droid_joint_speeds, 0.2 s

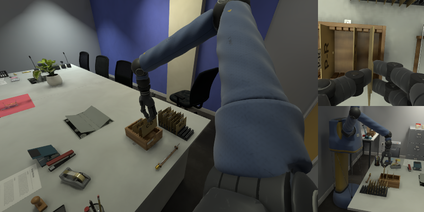R joints -38 133 20 109 -59 22 -48, 674 -516 968, -6 -6 -100, -99 -9 7, 0, tips 0 -8 176, 15 10 178, -15 10 177. Torso joints 651. Base. Head -44 31. Camera 121 -71 1490, 61 -60 -52, -70 -72 0

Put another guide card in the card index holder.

[-0.04, 0.00, 0.00, -0.01, 0.03, -0.02, 0.01, 1.00, 0.000, 0.000, 0.000, 0.000, 0.000, 0.000, 0.000, 0.000, 0.000, 0.000, 0.000, 0.000, 0.00, 0.00, 0.00]
